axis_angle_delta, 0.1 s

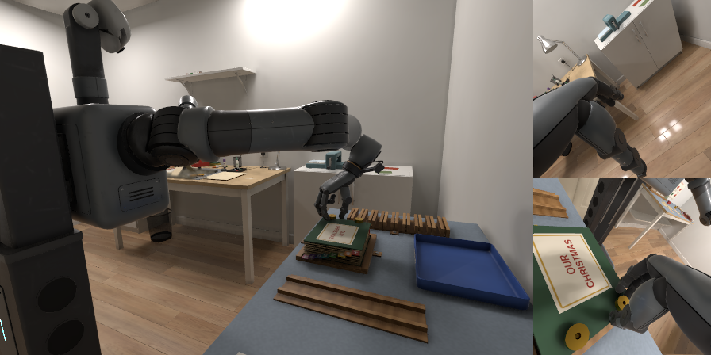R 495 -417 70, -1 0 -100, -58 81 0, 30, tips 17 23 124, 26 70 125, 6 71 124, -13 40 66. L 599 152 233, 0 0 -100, -100 0 0, 96, tips 17 13 122, 29 -106 123, 6 -107 125, -18 -107 121. Base. Camera -297 -659 348, 84 51 -19, 51 -86 -3

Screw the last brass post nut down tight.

right position: 0.1 0.1 0.1; rotation: 0.03 -0.03 -1.00 3.1; gripper: 3.0; thumb: 0.0 0.1 0.0; index: 0.0 0.1 -0.1; middle: 0.0 0.0 0.0; ring: 0.0 0.0 -0.1
left position: 0.0 0.1 0.0
base: 0.0 0.0 0.0
